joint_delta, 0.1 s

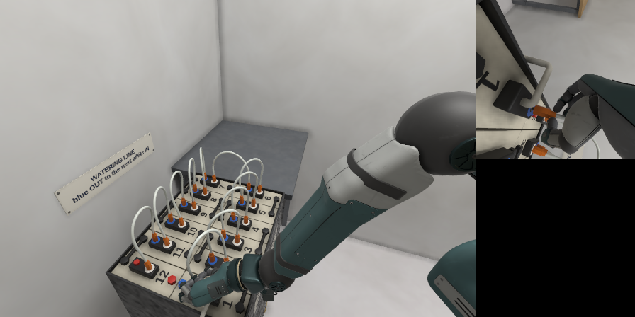R joints -74 61 96 -42 -69, 279 651 918, 72 44 -54, -52 85 0, 6, tips 18 31 107, 18 60 108, 7 43 74. Torso joints 744. Base. Camera -50 584 1479, 83 -13 -54, -16 -99 -1

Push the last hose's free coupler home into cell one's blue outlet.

R500500499502500495t500503500i501495500m500500501
